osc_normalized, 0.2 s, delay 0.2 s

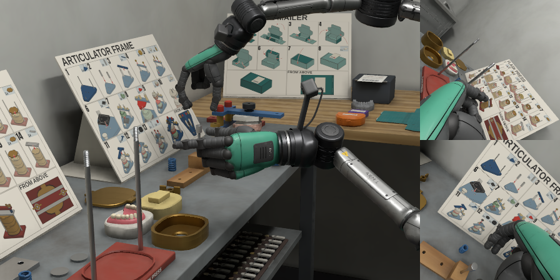R 678 10 155, 1 -1 -100, 100 -2 1, 47, tips 15 16 125, 24 78 125, 7 78 125, -10 40 66, -22 39 60. L 552 315 169, 99 -13 -1, -13 -99 -1, 63, tips 14 6 124, 15 -100 125, 6 -43 74, -10 -41 66, -21 -39 60. Base. Camera 94 1347 479, 37 -89 -27, -92 -38 -1

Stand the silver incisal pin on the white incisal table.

[0.003, 0.003, -0.134, 0.012, 0.006, 0.000, 0.27, 0.000, 0.000, 0.000, 0.000, 0.000, 0.000, 0.000, 0.000, 0.000, 0.000, 0.000, 0.000, 0.000, 0.000, 0.000, 0.000, 0.000, 0.000, 0.000, 0.000, 0.000, -0.31, 0.000, 0.000, 0.000, 0.000, 0.000, 0.000, 0.000, 0.000, 0.000, 0.000, 0.000, 0.000, 0.000, 0.000, 0.000, 0.000, 0.000, 0.000]
